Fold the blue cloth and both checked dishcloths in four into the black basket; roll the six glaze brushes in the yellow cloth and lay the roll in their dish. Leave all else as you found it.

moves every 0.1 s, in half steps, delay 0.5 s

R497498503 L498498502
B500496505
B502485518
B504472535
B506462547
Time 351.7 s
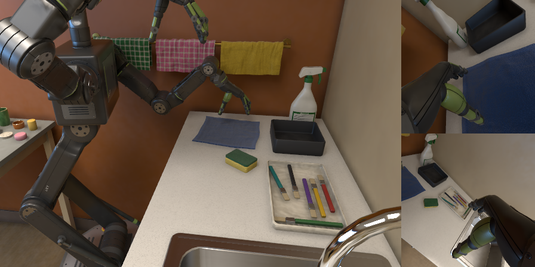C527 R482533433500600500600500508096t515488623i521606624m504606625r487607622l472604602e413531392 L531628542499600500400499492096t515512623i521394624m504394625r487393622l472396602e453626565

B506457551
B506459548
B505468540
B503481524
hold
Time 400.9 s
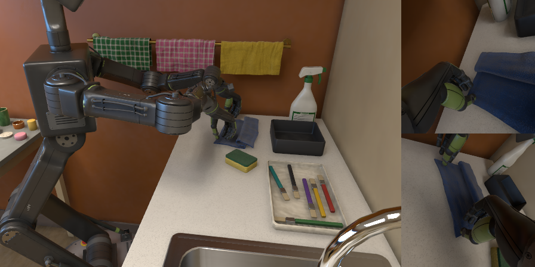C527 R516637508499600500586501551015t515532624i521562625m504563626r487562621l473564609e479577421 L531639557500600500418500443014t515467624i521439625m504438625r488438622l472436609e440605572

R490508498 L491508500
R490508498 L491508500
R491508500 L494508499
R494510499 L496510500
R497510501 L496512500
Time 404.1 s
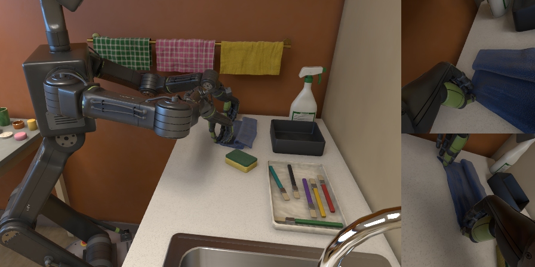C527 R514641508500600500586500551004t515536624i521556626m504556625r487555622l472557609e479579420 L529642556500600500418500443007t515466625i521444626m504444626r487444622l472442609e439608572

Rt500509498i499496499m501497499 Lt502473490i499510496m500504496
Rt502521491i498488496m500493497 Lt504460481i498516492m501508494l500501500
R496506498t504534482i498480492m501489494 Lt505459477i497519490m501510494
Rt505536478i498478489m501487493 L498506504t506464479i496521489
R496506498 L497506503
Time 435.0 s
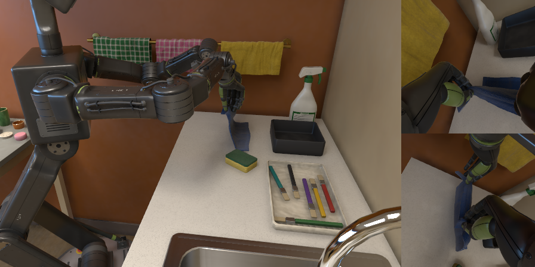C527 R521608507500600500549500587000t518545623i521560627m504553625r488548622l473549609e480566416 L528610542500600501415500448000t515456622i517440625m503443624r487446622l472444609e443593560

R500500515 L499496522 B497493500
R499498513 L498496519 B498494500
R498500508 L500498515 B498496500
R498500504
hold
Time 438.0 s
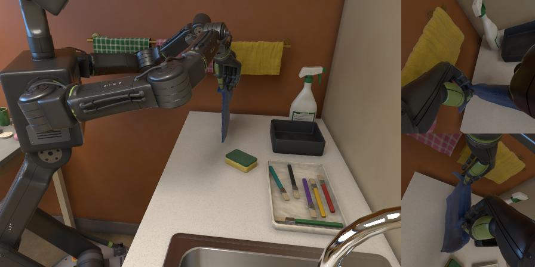C527 R516587507500600500549500587000t518545623i521560627m504553625r488548622l473549609e478556417 L521589541500600500414500449000t516456622i519440625m504443624r487446622l472444609e441579558

L498498499
R498500499
hold
hold
hold
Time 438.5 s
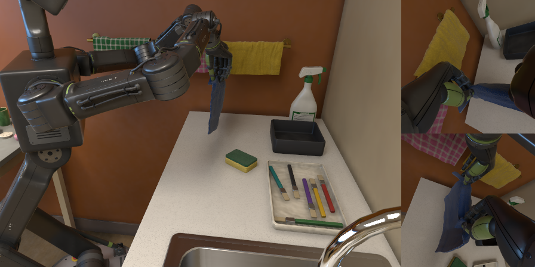C527 R508579507500600500549500587000t518545623i521560627m504553625r488548622l473549609e477551415 L513581541500600500414501448000t516456622i519440625m504443624r487446622l472444609e438574563

R496498498 L495496496
R496498498
hold
hold
L497498501
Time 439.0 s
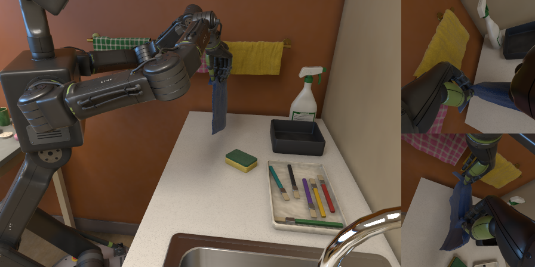C527 R508580508500600500549500587000t518545623i521560627m504553625r488548622l473549609e477551415 L513581541500600500414500449000t516456622i519440625m504443624r487446622l472444609e438574563

hold
R496504498 L497506501
R496520498 L497520501
R498534499 L497530501
R498536499 L498530504
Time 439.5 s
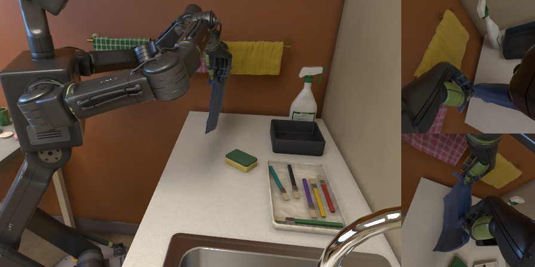C527 R508580507500600500549500587000t518545623i521560627m504553625r488548622l473549609e477551415 L513581541500600500414500449000t516456622i519440625m504443624r487446622l472444609e438574563

R498530499 L498530504500502500500
R498528499 L497526501
R501528498 L500526500
R508526497 L507522499
R517524497 L517522497
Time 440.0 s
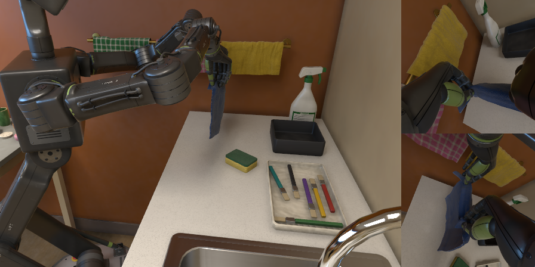C527 R508585507500600500549500587000t518545623i521560627m504553625r488548622l473549609e477553414 L513586541500600500414500449000t516456622i519440625m504443624r487446622l472444609e438577564

R524520496 L524520496
R527520495 L527520495
R527520495 L526520496
R524520496 L524520496
R521520497e500508504 L523520497
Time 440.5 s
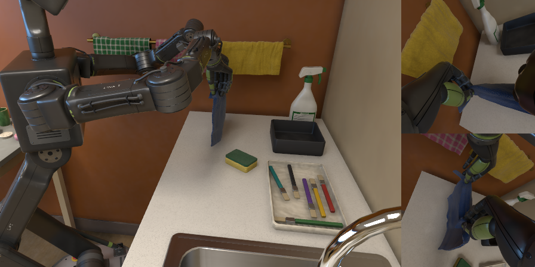C527 R510593507500600500549500587000t518545623i521560627m504553625r488548622l473549609e478558413 L515594542500600500414500449000t516456622i519440625m504443624r487446622l472444609e437582565

R521520497 L523520497
R522520495 L521520497
R522522495 L521520497
R521522497 L522522495
R521522497 L521522497
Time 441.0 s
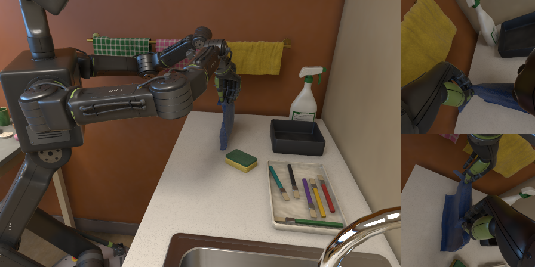C527 R517600506500600500549500587000t518545623i521560627m504553625r488548622l473549609e479562414 L522600540500600500414500449000t516456622i519440625m504443624r487446622l472444609e439584561

R520522496 L520522496
R519524498 L519522498
R519524498 L519522498
R520524496 L520524496
R520524496 L520524496
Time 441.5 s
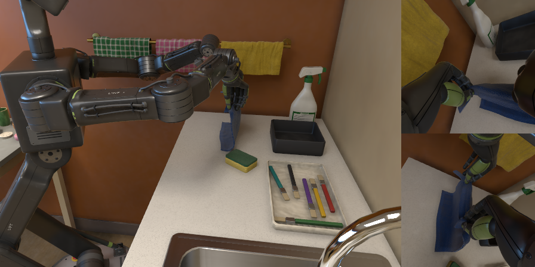C527 R524606505500600500549500587000t518545623i521560627m504553625r488548622l473549609e479565416 L529607539500600500414500449000t516456622i519440625m504443624r487446622l472444609e441584556

R514520498 L514518498
L504508500
hold
hold
hold
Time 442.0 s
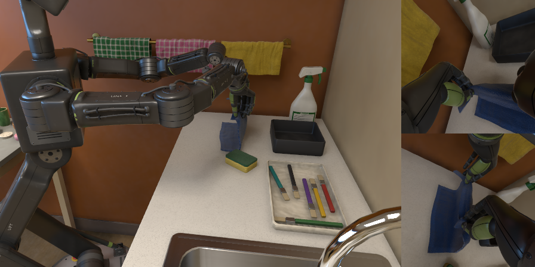C527 R531613504500600500549500587000t518545623i521560627m504553625r488548622l473549609e480570418 L536614538500600500414500449000t516456622i519440625m504443624r487446622l472444609e443585550

hold
R498498499
R500498500 L497498501
hold
hold
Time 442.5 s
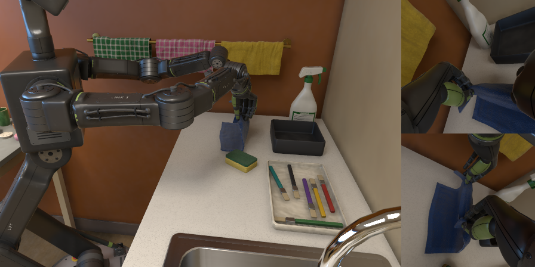C527 R532615504500600500549500587000t518545623i521560627m504553625r488548622l473549609e480572419 L537616538500600500414500449000t516456622i519440625m504443624r487446622l472444609e444585548

hold
R491502500501502503500 L486502502499500502500
R484508501502502505500 L475508506500500504500
R481510502500500504500 L473512507500498504500
R481510502500500504500 L473512507500498504500
R481512502500500504500 L473514505499500506500
